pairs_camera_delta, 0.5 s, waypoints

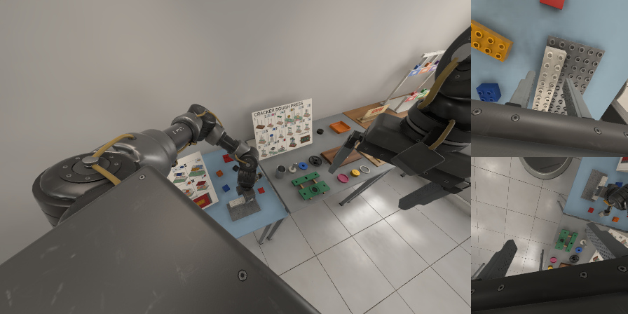R 247 48 293, 0 64 77, -78 -48 40, 110. L 50 208 815, 0 64 77, 38 71 -59, 44. Base. Camera 806, 0 -64 -77

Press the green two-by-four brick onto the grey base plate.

R: position x=-2 y=+0 z=+0 rotation rx=+0.0 ry=+0.0 rz=+0.0 | L: position x=-110 y=+40 z=-46 rotation rx=-0.1 ry=-3.9 rz=-4.5 grip=+9 | base forward=+0 left=+0 turn_left=+0.0
